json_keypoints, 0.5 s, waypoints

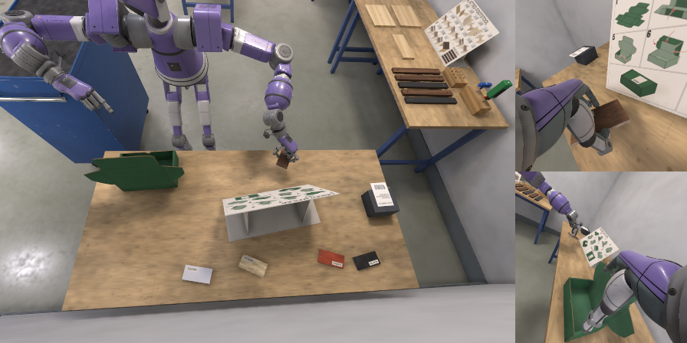R 379 -222 322, 13 22 -97, 48 84 26, 72, tips 15 -12 123, 15 105 123, 6 43 74, -10 40 66. L 489 504 76, 24 -11 -97, -43 -90 0, 31, tips 16 -15 110, 16 -78 111, 6 -44 65, -10 -41 57. Base. Camera 1019 259 1039, -44 10 -89, 8 99 8
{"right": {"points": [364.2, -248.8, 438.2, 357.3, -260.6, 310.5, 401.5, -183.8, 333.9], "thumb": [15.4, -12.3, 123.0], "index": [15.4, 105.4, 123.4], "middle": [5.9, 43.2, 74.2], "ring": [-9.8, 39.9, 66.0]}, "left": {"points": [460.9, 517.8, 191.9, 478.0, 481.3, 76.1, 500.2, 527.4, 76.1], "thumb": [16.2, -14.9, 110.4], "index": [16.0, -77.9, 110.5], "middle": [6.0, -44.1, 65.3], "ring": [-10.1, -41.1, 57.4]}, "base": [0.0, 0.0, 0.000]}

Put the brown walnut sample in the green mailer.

{"right": {"points": [364.3, -248.9, 438.1, 357.4, -260.7, 310.3, 401.7, -183.9, 333.8], "thumb": [15.4, -12.5, 123.3], "index": [15.4, 105.6, 123.3], "middle": [5.9, 43.2, 74.3]}, "left": {"points": [466.9, 418.1, 204.6, 481.9, 385.1, 88.8, 503.2, 414.5, 88.9], "thumb": [17.2, -24.9, 109.4], "index": [17.3, -68.3, 107.8], "middle": [6.0, -45.1, 62.2], "ring": [-10.0, -42.1, 56.3]}}
